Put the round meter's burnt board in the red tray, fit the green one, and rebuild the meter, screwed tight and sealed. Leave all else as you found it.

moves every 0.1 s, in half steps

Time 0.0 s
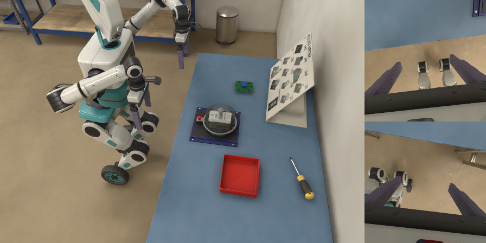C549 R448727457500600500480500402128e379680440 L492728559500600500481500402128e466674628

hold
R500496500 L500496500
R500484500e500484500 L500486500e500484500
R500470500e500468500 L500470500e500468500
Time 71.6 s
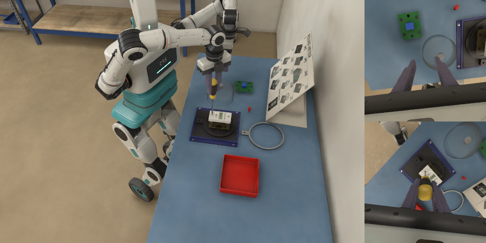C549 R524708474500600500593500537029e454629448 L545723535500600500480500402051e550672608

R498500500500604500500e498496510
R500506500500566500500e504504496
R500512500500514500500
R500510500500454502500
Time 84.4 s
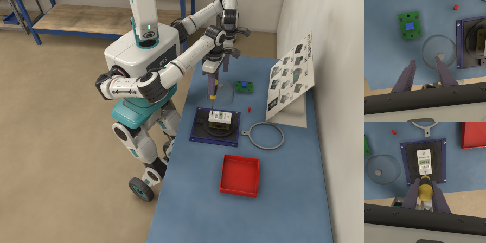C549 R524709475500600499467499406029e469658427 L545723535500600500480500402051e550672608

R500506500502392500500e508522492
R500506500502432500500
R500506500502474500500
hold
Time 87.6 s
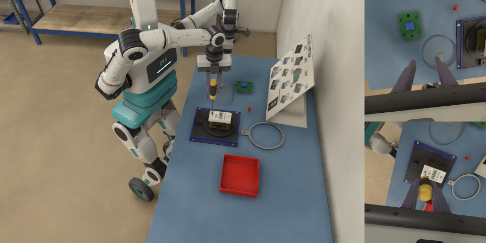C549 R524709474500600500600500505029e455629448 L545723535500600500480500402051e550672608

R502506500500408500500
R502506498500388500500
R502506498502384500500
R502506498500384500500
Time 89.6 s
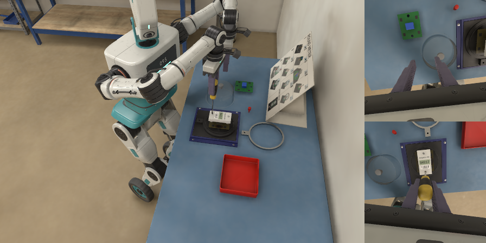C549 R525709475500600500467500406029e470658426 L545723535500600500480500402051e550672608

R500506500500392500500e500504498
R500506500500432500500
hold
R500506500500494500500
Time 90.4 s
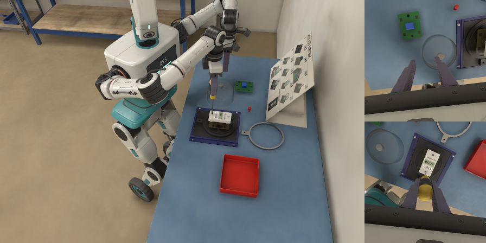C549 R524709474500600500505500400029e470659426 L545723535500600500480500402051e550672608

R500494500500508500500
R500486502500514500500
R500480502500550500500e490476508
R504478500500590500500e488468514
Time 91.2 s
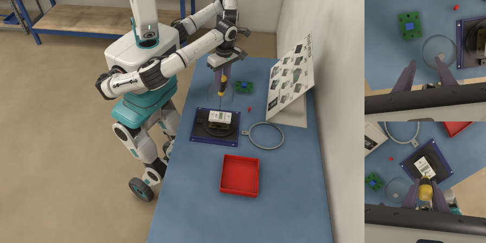C549 R535702473499600501412500452029e471651435 L545723535500600500480500402051e550672608

R556498486498608498500
R554500488500608500500
R534500494500608500500
R512500496498610498500
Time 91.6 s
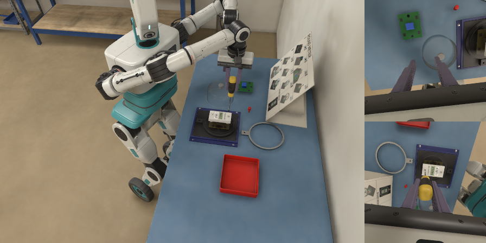C549 R544702471499600500406499533029e476651444 L545723535500600500480500402051e550672608

R500498498498610498500e488478506
R498500498500608498500
R500500500500608500500
R500500498500608500500
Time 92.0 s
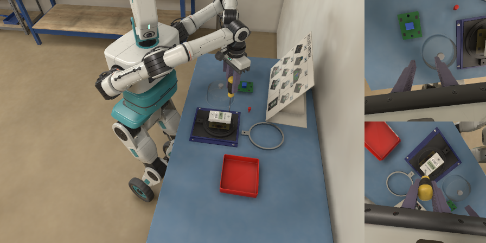C549 R544702470500600500461500592029e474648445 L545723535500600500480500402051e550672608

R498500500500608500500
R498500500500610500500e490484514
R498500500500610500500
R498498500500608500500
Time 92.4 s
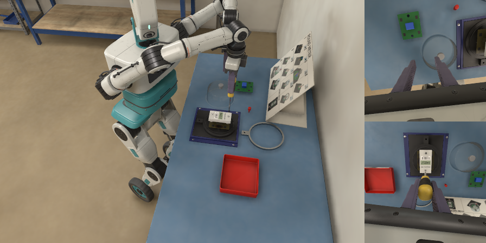C549 R543702470500600500542500591029e472644448 L545723535500600500480500402051e550672608

R498498500500608500500
R500500500500610500500e492484520
R500500502500610500500
R500498502500608500500
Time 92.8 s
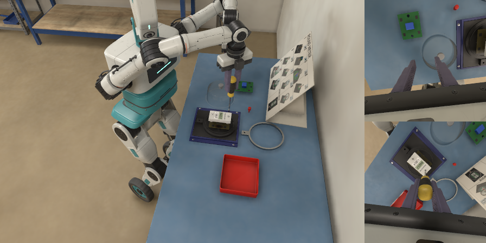C549 R543702470500600500596500529029e471641452 L545723535500600500480500402051e550672608

R498498500500608500500e494492508
R498500500500608500500
R500500500500608500500e498498500
R500500502500602500500
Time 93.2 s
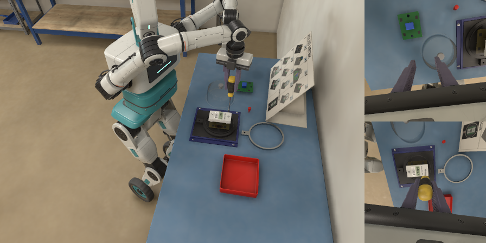C549 R543702471500600500587500450029e470640453 L545723535500600500480500402051e550672608

R500500500500564500500
R500498500500522500500
hold
hold
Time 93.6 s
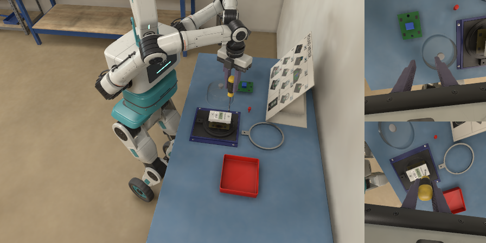C549 R543702470500600500575500434029e470639454 L545723535500600500480500402051e550672608

R500508500500512500500
R500516502500528500500
R500520502500540500500
R500522502500544500500
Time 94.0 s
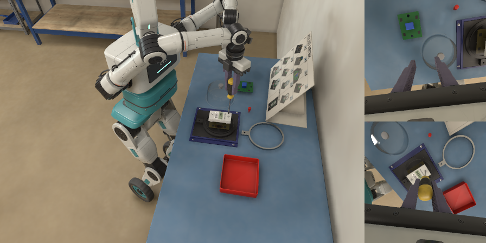C549 R543706471500600500558500419029e470639455 L545723535500600500480500402051e550672608

R500518500500538500500
R502514502500528500500
R500514500500514500500
R500514500502496500500
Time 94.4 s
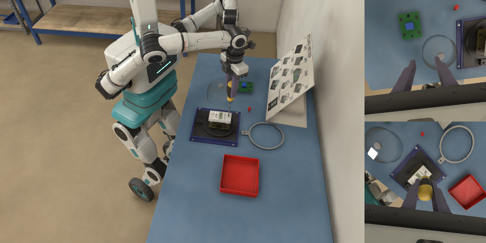C549 R543709471500600499544500410029e470639455 L545723535500600500480500402051e550672608

R500508500502454500500
R500508500500412500500
R500508500500394500500
R500508498502390500500
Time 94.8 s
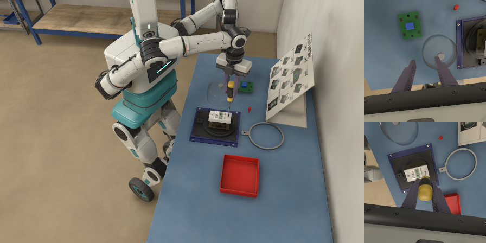C549 R543709471500600499589500454029e470641451 L545723535500600500480500402051e550672608

R500508498502388500500
R502506500500388500500
R502506500500390500500
R502506498500398500500e506516486
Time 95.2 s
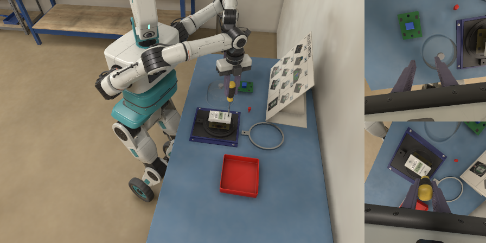C549 R543710471500600500594500534029e472645446 L545723535500600500480500402051e550672608

R502506498500434500500
hold
hold
hold
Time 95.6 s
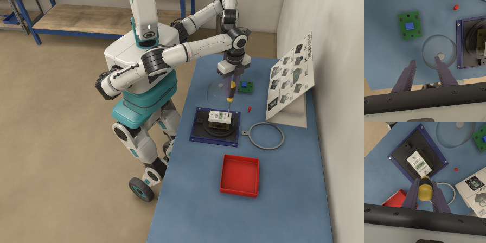C549 R543710470500600500586500552029e472646446 L545723535500600500480500402051e550673608

R502506500500452500500
R502506500500406500500
R502506498500392500500
R502506498502392500500
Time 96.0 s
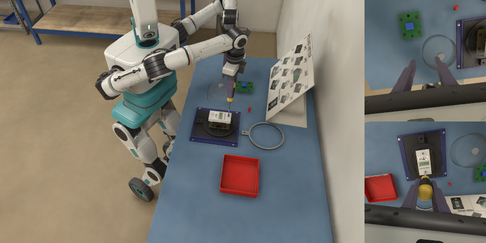C549 R543709471500600499537501593029e474649444 L545723535500600500480500402051e550673608

R502506498502390500500
R504506500500390500500e506514490
R504506500500390500500
R502506500500390498500
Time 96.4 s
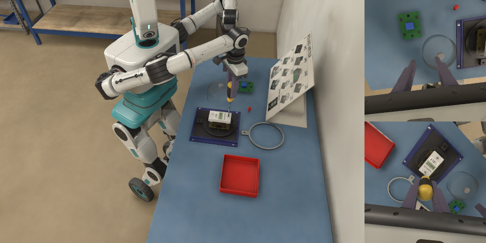C549 R543709471499600499456500590029e475652442 L545723535500600500480500402051e550672608

R502506500502390498500
R504506500502390500500
R504506502500390500500
R502506502500390498500
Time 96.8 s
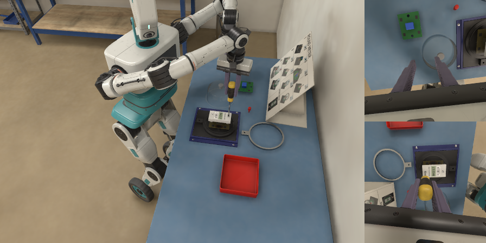C549 R543709471499600499404500528029e477656440 L545723535500600500480500402051e550672608

R502506502502390498500
R502506500502390500500e502512492
R502506502502390500500
R502506502502390500500
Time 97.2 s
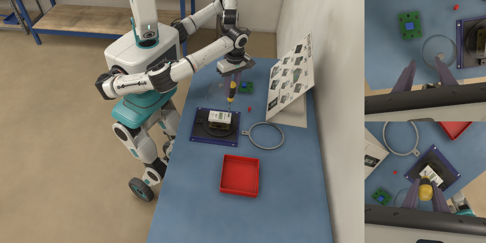C549 R543709471500600499414499448029e478658439 L545723535500600500480500402051e550672608

R500506502502390500500
R500506500502390500500
R500506500502390500500
R500506500502398500500
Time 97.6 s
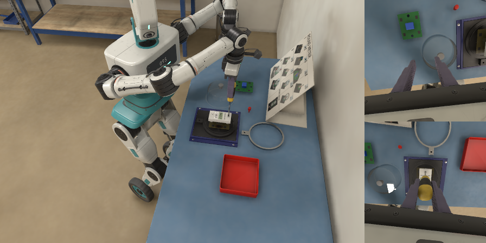C549 R543709471500600500480500402029e479661438 L545723535500600500480500402051e550672608

R500506502502436500500
hold
hold
R502506502502498500500
hold
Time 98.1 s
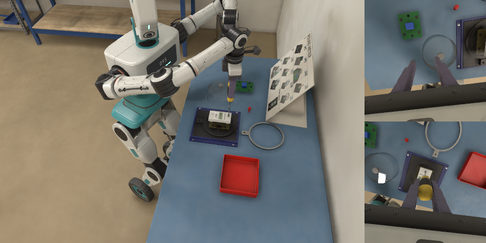C549 R543709471500600500498500400029e479662437 L545723535500600500480500402051e550672608

hold
R500498502502506500500
R502492500502522500500
R502490500502558500500
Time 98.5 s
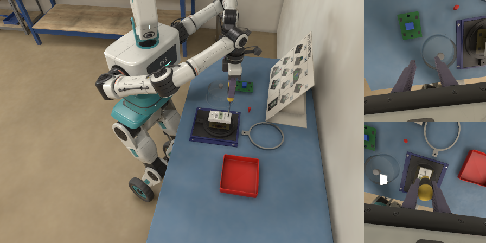C549 R543709471500600500490500400029e479662438 L545723535500600500480500402051e550672608

R500494500500594500500e494482504
R500500500500610500500
R500500500500612500500
R502500500500612500500
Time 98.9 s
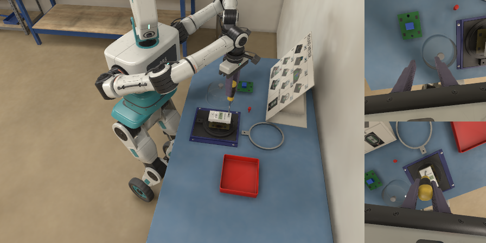C549 R543708471500600500423500436029e478659439 L545723535500600500480500402051e550672608

R502498500500612500500
R500498500500612500500
R500500498500612500500e490482506
R500500500502612498500
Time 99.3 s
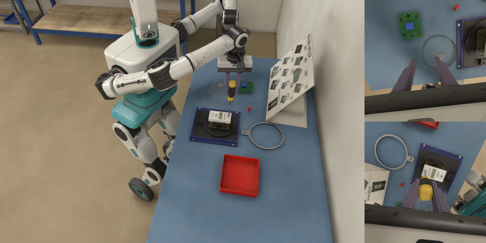C549 R544708471500600500401500516029e477656440 L545723535500600500480500402051e550672608

R500498500500612498500
R500498498500612500500
R500500500502614500500
R500500498500614500500
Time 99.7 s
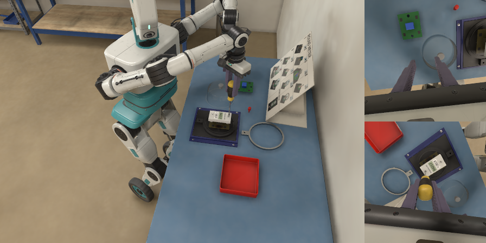C549 R544708471500600500449500586029e475653441 L545723535500600500480500402051e550672608

R498500498500612500500
R498500500500612500500e490480512
R500500500500612500500
R500498500500612500500
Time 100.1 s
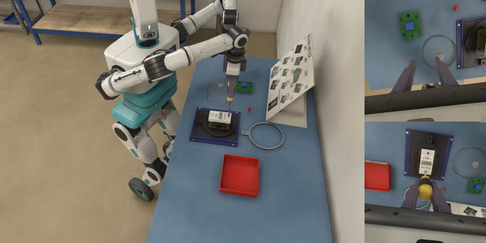C549 R543708470500600500532500595029e474649443 L545723535500600500480500402051e550672608

R498498500500612500500
R498500502500612500500
R500500502500612500500
R500500500500612500500e492480520
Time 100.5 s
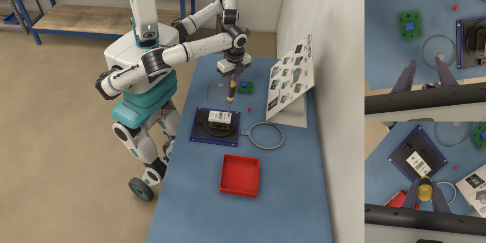C549 R543708471500600500592500538029e472646446 L545723535500600500480500402051e550672608

R500500500500604500500
R498506500500564500500
R500512500500514500500
R500508500500456500500
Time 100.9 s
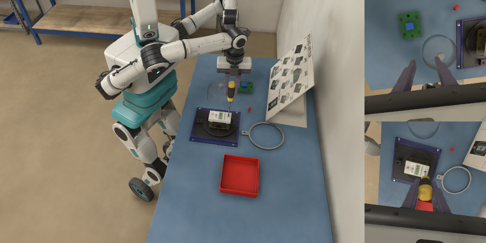C549 R543709470500600500600500491029e471643448 L545723535500600500480500402051e550672608

R500506500500408500500
R502506498500388500500
R502506498500384500500
R502506498500384500500
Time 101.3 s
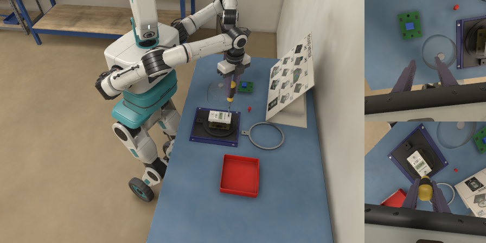C549 R543709471500600500578500562029e473647445 L545723535500600500480500402051e550672608

R502506498500384500500e506516486
R502506498500384500500
R502506500500382500500
R502506500500382500500
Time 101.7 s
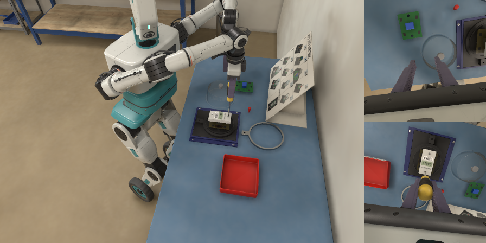C549 R543709471500600499502501600029e475651442 L545723535500600500480500402051e550672608

R502506500500384500500
R502506498502384500500
R502506498502384500500
R502506500500384500500e502514490
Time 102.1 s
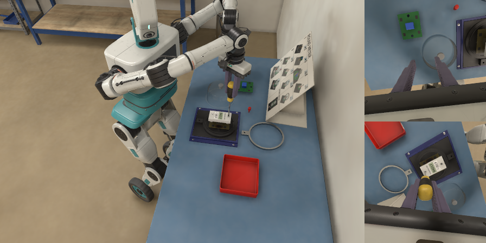C549 R543709471500600500425500566029e476655440 L545723535500600500480500402051e550672608

R502506502500384498500
R502506500500384500500
R502506500502382500500
R502506500502382500500
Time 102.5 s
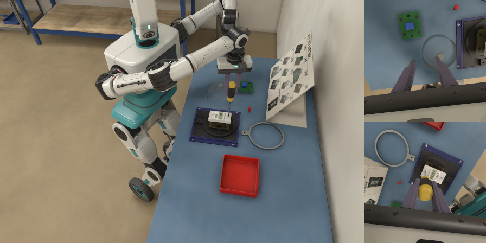C549 R543709471500600500401500484029e477658439 L545723535500600500480500402051e550672608

R502506500500384500500
R502506502500384500500
R500506500502384500500e502510492
R500506500502384500500
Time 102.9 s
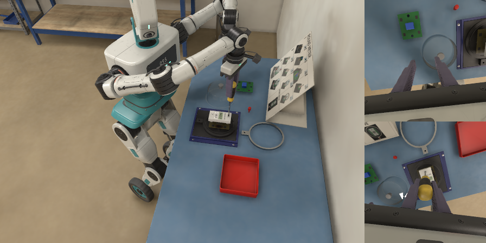C549 R543709471500600500449499414029e478660438 L545723535500600500480500402051e550672608

R500506500502392500500
R500506502500432500500
R502506502500474500500
hold
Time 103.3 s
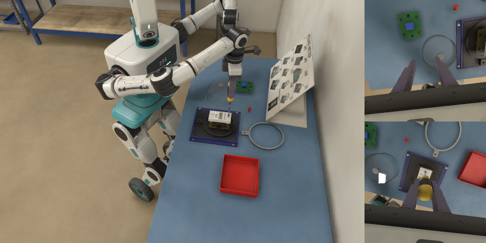C549 R543709471500600499498499400029e479662438 L545723535500600500480500402051e550672608

hold
R500498500502506500500
R500492500502522500500
R500490500502558498500
